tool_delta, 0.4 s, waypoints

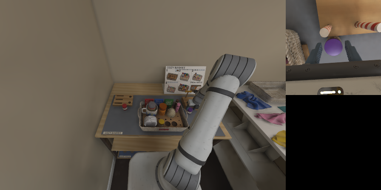R 422 681 518, 1 99 17, 100 0 -2, 54. Base. Camera 748, 0 70 71, 100 0 0

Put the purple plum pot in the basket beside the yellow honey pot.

R498500511500500499460 B500500500
